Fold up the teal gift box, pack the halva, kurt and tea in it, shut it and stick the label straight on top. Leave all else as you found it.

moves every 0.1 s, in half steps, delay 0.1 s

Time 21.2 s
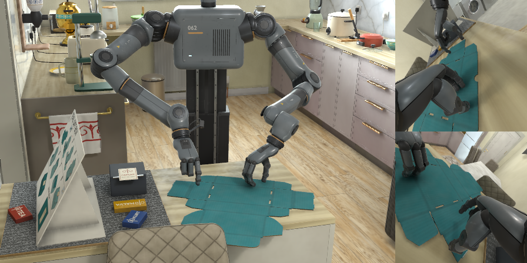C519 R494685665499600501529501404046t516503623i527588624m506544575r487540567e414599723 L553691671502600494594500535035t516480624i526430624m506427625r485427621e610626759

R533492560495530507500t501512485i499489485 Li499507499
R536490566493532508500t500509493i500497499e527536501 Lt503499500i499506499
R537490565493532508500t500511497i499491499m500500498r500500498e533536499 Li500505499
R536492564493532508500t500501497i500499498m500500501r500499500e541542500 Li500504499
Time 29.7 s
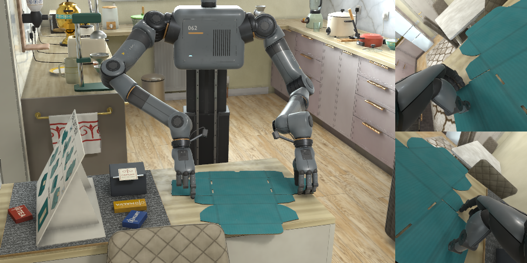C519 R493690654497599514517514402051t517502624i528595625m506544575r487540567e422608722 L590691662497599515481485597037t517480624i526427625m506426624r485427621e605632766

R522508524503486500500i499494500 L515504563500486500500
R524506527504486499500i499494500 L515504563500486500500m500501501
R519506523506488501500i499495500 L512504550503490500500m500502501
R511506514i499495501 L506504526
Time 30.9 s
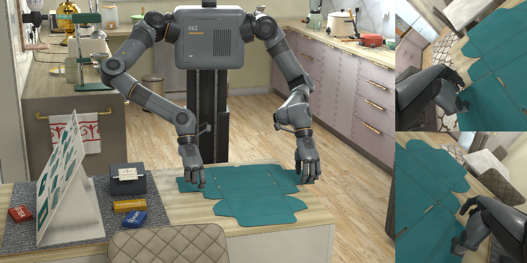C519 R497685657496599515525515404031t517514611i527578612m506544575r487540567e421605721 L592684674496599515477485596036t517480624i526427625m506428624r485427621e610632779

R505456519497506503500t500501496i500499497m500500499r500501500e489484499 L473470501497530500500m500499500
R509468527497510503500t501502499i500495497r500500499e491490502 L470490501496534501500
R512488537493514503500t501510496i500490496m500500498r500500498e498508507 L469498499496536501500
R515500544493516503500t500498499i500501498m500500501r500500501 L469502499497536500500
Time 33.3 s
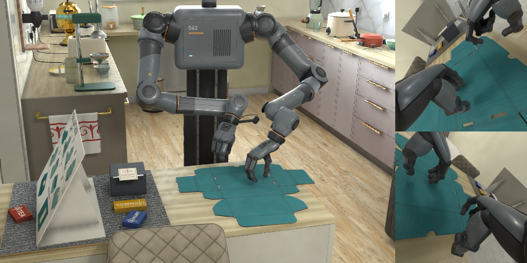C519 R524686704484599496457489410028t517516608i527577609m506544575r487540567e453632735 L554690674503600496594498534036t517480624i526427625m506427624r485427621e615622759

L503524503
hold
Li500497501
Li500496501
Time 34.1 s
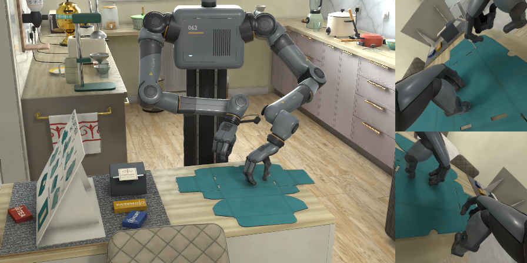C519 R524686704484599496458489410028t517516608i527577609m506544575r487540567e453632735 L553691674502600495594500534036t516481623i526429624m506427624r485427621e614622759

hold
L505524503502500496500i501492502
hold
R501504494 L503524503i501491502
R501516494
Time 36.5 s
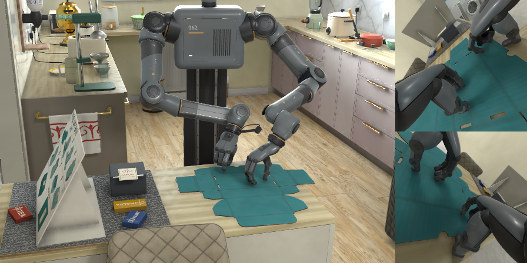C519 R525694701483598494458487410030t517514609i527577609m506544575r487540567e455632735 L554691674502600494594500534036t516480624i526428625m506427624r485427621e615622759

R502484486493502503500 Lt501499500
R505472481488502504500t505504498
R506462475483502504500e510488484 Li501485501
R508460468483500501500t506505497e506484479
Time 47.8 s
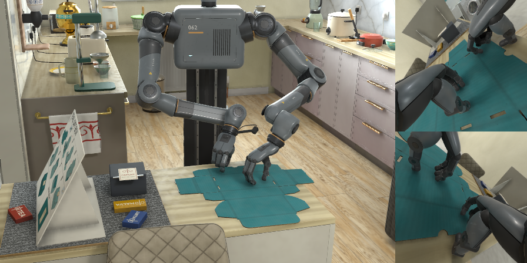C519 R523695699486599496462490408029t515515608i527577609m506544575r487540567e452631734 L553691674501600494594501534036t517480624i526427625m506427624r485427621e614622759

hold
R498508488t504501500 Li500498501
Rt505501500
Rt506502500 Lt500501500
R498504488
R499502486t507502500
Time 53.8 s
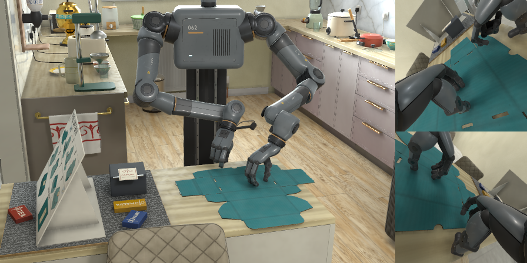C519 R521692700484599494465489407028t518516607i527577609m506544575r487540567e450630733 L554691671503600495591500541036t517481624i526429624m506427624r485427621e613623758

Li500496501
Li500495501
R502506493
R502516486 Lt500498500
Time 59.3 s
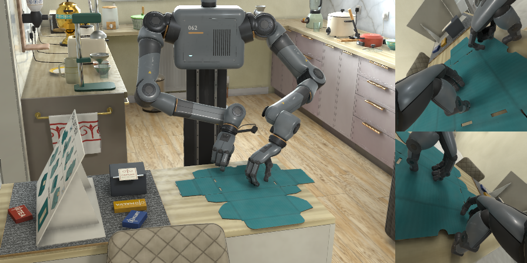C519 R522693697483598491466486407027t517516608i527577609m506544575r487540567e452630732 L555691671502600494591500541036t517479623i526426624m506427624r485427621e614623759

R503496487497502500500
R502498486t504502497
hold
hold
R503494485496504501500
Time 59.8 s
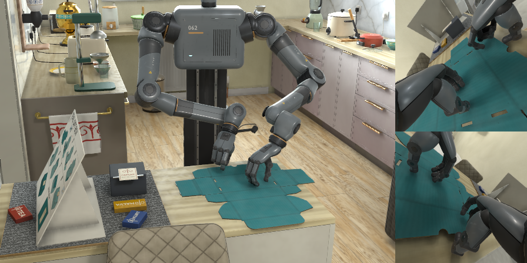C519 R522693697483598490466485407027t518517608i527577609m506544575r487540567e452630732 L555691671502600494591501541036t517479623i526427625m506427624r485427621e614623759

R505490483494504502500t503501498e508492491
R503486482494502502500 Lt500501501
R503486482493502501500 Li501489502
hold
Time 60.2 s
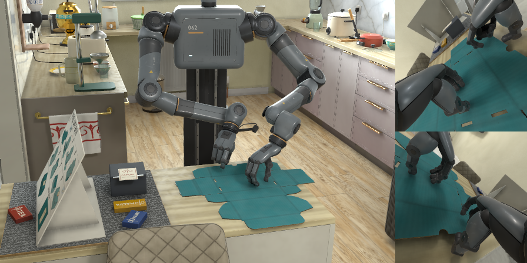C519 R523690696481597486466480408028t517516608i527577609m506544575r487540567e453629731 L555691671502600494591501541036t517479624i526427625m506427624r485427621e614623759

hold
R503498485t504501497 Lt500501500
Li501488501
hold
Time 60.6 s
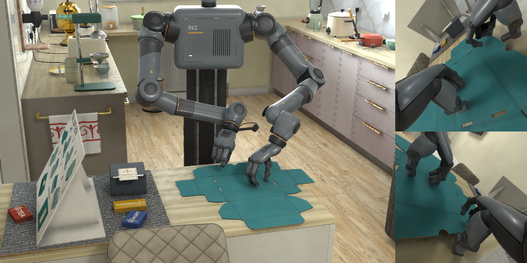C519 R523690696481597485466479408028t517516607i527577609m506544575r487540567e453629731 L555691671502600494591501541036t517480624i526427625m506427624r485427621e614623759

R503492482497502500500t504500498
R504488479494502499500
R504486479494502499500
R504488479496502498500 Lt501501499
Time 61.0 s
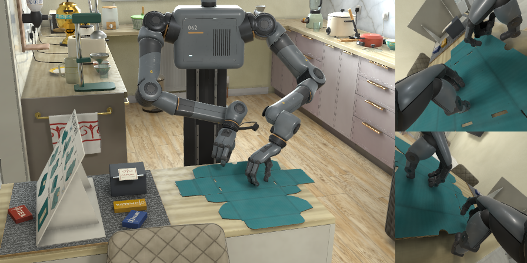C519 R523688696481597482466477409028t517516607i527577609m506544575r487540567e453629730 L555691671502600494591501541036t517479624i526427625m506427624r485427621e614623759

R505492481
R503498482
Li501487500
Lt499500500
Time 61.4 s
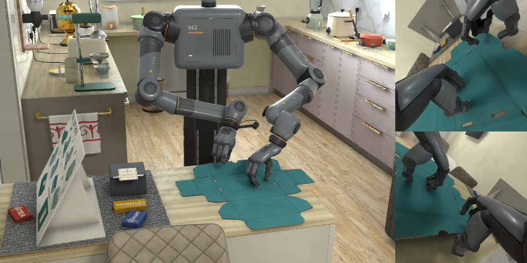C519 R523687695482597482466476409028t517516607i527577609m506544575r487540567e452629730 L555691671502600494591501541037t517480623i526427624m506427624r485427621e614623759

R502500483497502500500
R506490475496502498500
R508482465493502498500t504500499 Lt499500501
R507480458493502498500t505500499 Li501489502
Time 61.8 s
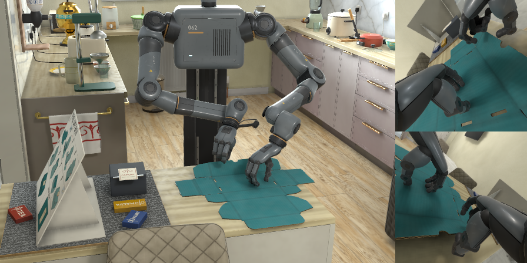C519 R524684693483596479467474409028t518516607i527577609m506544575r487540567e452628729 L555691671502600494591500541037t517480623i526426624m506427624r485427621e614623759

R508484455492500499500
R505488449487496497500 Li501490502
R503496446485490497500
R498502443482488497500e488480479
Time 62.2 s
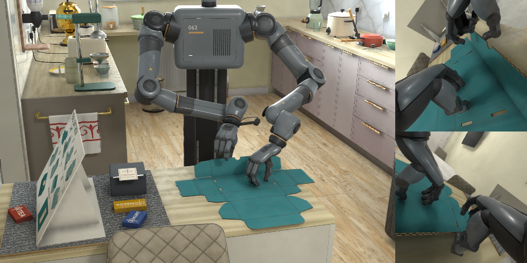C519 R525680685486594470471467410028t520516607i527577609m506544575r487540567e452625726 L555691671502600494591500541036t517480624i526426625m506427624r485427621e614623759

R495504443480488498500
R492512445480494501500t500500499 Li501490501
R487520446480498504500t498500499
R485528450485500504500 Lt498500500
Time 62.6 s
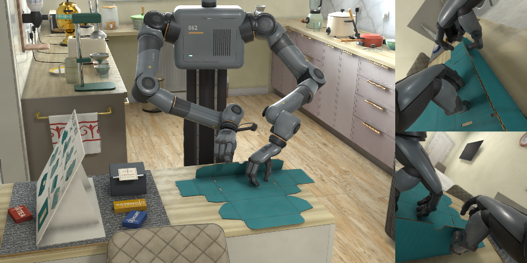C519 R524681674488589456476454414027t521517607i527577609m506544575r487540567e451623724 L555691671502600494591500541036t517480624i526426625m506427624r485427621e614623759

R488534456490500503500t497498500
R492526471t497498500
Rt497498500
Rt497497500
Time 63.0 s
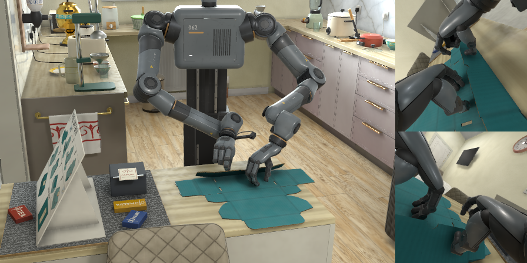C519 R523684670487587452477450416027t519517607i527577609m506544575r487540567e452623724 L555691672502600494591501542036t517479624i526426625m506427624r485427621e614623759

Lt499501500
Li501491502
R489516483t497497500 Li501492502
Lt499501500
Lt500501500
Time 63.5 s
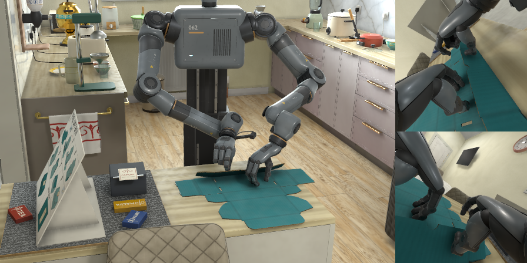C519 R523684670488587452477450416027t518517607i527577609m506544575r487540567e452623724 L555691671502600494591501541036t516480624i526427625m506427624r485427621e614623759

R489514486t497496501 Lt501500500i501491501
R489502499504492502500
R490490513508480501500e457478485
R489488519512472498500t500498500
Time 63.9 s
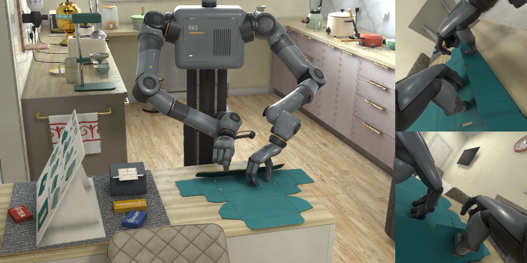C519 R522682672491588454483453413031t515513608i527577609m506544575r487540567e447621722 L555691671501600494591501541037t516481624i526428625m506427624r485427621e614623759

R489490519514470499500t501500500 Li501490501
R488496514516470500500
R486500511516470500500t502501499
R485504510514470502500t502502499
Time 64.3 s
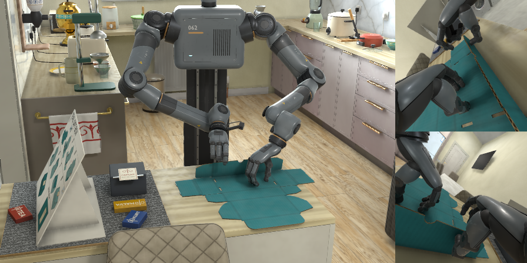C519 R520681677501593463503463407031t516513608i527577609m506544575r487540567e435614720 L555691671502600494591501541037t516481624i526428625m506427624r485427621e614623759

R483506508514468502500e452460492 Lt501498499i501489500
R481508508511468501500e452456492
R477512506511468501500t500501500
R478514505511468501500
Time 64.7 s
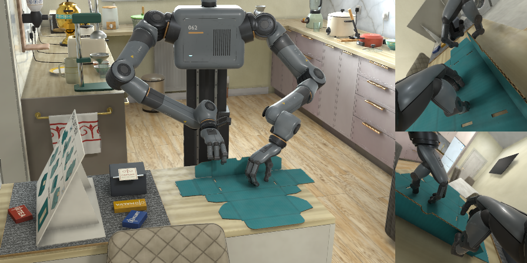C519 R516682680507596472526471408029t518515608i527577609m506544575r487540567e425606719 L555691671502600495591500541037t516480623i526426624m506427624r485427621e614623759

R481512505510470502500 Lt502498501i501491502
R488508502507482502500
R495504497503494500500
Li501491502
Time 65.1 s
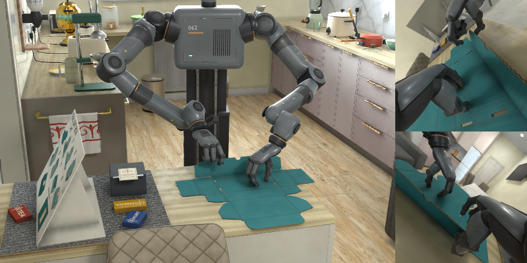C519 R513683682510597477540475412028t517516608i527577609m506544575r487540567e420601720 L555691671502600495591500541037t516480624i526426624m506427624r485427621e614623759

R501504494 Lt502498500
hold
hold
Li501491502
R499506493
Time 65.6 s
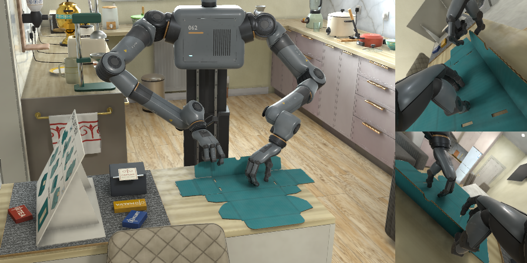C519 R513683682510597477540475412028t517516608i527577609m506544575r487540567e420602720 L555691671502600495591500541036t517480624i526427625m506427624r485427621e614623759

hold
Lt501498500
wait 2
R491510492501484504500
R482518491500470510500e486472496 Li501489501
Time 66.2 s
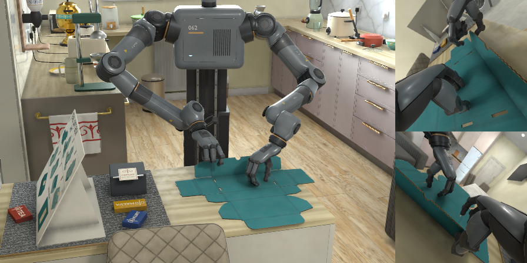C519 R513684682510597478544476414028t517516608i527577609m506544575r487540567e419601720 L555691671502600494591501541036t517479624i526427625m506427624r485427621e614623759

R478520489500464510500e486470496
R479520486500464510500e487476497
R482520487500464510500e489476496 Lt500499500
R485516484502464509500
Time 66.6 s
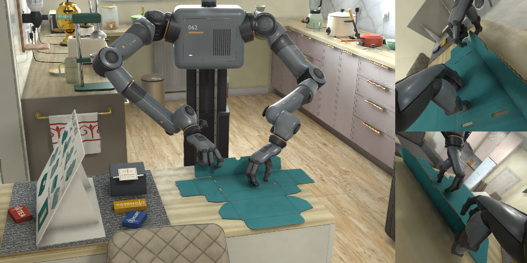C519 R509687680508598479565479427028t517516608i527577609m506544575r487540567e416595719 L555691671502600495591501541036t517479624i526427625m506427624r485427621e614623759

R494506474501464507500
R504498466499464506500
R517492463499466506500
R528490465498466507500 Lt500499499
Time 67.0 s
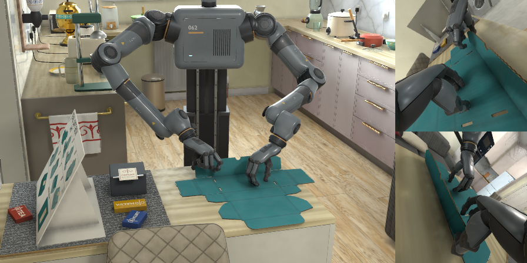C519 R509687675508598481585484450028t518516608i527577609m506544575r487540567e418591717 L555691671502600494591501541036t517479624i526427625m506427624r485427621e614623759

R537490473498464507500
R542492482498464507500 Li501489501
R545496492495464507500 Lt499501500
R547498501494466505500t499500499
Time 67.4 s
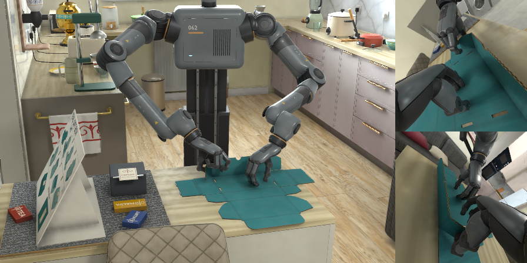C519 R517685672508598480596488476029t518515608i527577609m506544575r487540567e425589712 L555691671501600494591501541034t517478623i526428624m506427624r485427621e614623759

R544502510493466503500
R539504520490466503500 Lt499502501i501488501
R532506530487468506500
R526508536484470505500
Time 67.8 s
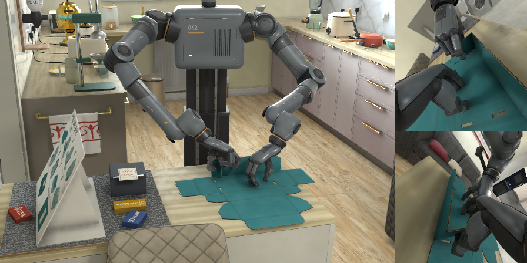C519 R525685675510596475599490499028t517516608i527577609m506544575r487540567e431591710 L555691671502600495591501541034t517478623i526427624m506427624r485427621e614623759

R520512541481476502500 Lt499503501
R514516540483482501500 Li501488502
R508512522490488500500 Lt499504501
R503506503
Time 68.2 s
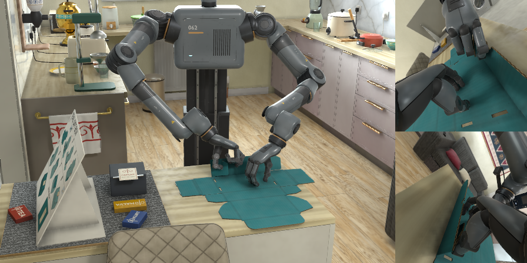C519 R529687684513592464598493518028t517516608i527577609m506544575r487540567e432592710 L555691671502600495591500541034t517478624i526427625m506427624r485427621e614623759

Lt499505500
Li501487501
R500502490503504500500 Lt499505500
R493496472513512500500t501500500 Lt499504500
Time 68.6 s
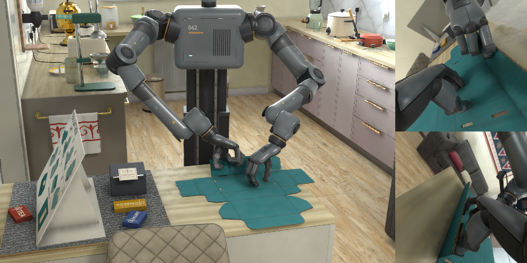C519 R529687684513593464598493518028t517516607i527577609m506544575r487540567e432592710 L555691671502600495591501541036t517480624i526428625m506427624r485427621e614623759

R487490452520520499500
R482480445520526496500 Li501487501
R481470454517526496500
R482460468512522498500
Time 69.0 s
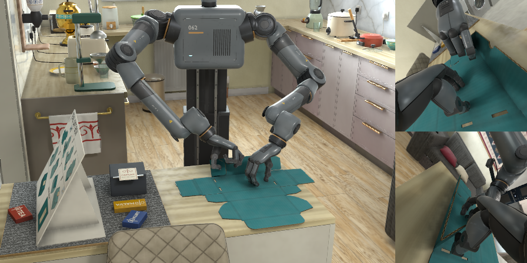C519 R526683676510596475599490501028t517516608i527577609m506544575r487540567e430588709 L555691671502600495591501541037t516480623i526427624m506427624r485427621e614623759

R488454479506516498500
R490452478504510499500 Lt500502501i501486502
R485456471504508499500
R468478444506514501500
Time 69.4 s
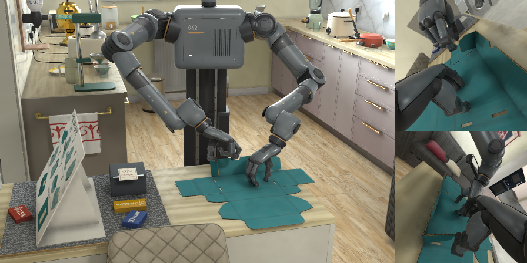C519 R523672672509597478599489490028t518516608i527577609m506544575r487540567e428577708 L555691671502600495591500541037t516480624i526427625m506427624r485427621e614623759

R453504417508522501500
R447514402509526498500
R448520403509526498500
R467536408507520499500e518550501
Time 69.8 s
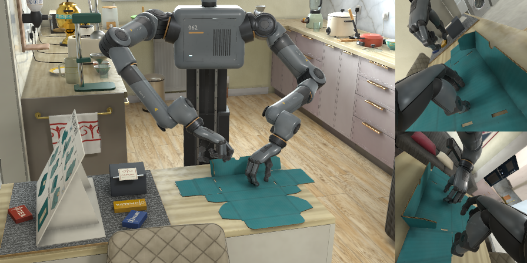C519 R512672655506598482596489473028t518516608i527577609m506544575r487540567e426580709 L555691671502600495591501541036t516480624i526427625m506427624r485427621e614623759

R491556412504512499500e543572496 Lt500502500i501486501
R509572418503506500500e567584497
R522572428e583586505
R517548458e559556506 Lt501502499
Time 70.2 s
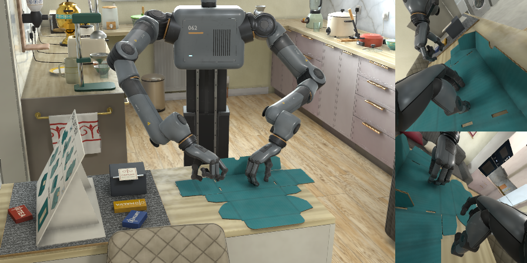C519 R511686636505599486593490465028t518516608i527577609m506544575r487540567e440597709 L555691671502600495591501541037t516480624i526427625m506427624r485427621e614623759

R506520485e521518504
Re500502500
Lt500499500
R501506494
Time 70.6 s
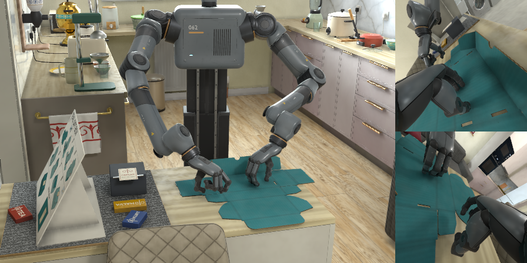C519 R511688635505599485593490465028t518516608i527577609m506544575r487540567e443599709 L555691671501600494591501541039t517482623i526427625m506427624r485427621e614623759

R499516493
R496528495 Lt500498500
R496532498
R495532497 Lt499498500
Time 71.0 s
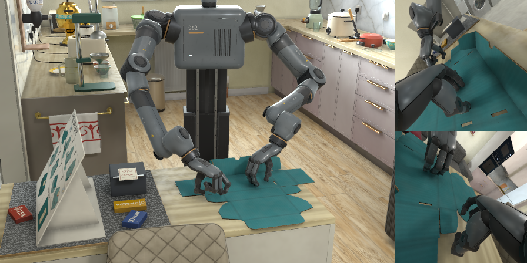C519 R511691635505599485593490465028t518516608i527577609m506544575r487540567e444603711 L555691671501600494591501541037t517481623i526426625m506427624r485427621e614623759

R498528494
R501524494
R509518498
R516518500 Li501487500
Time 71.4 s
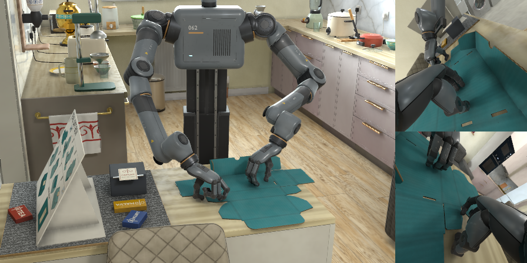C519 R510694635505599485593490465028t517516607i527577609m506544575r487540567e447606712 L555691671501600494591501541036t516479623i526426625m506427624r485427621e614623759

R521518501 Lt500501500
R521516501
R515516503500500497500
R508516501 Li501488502
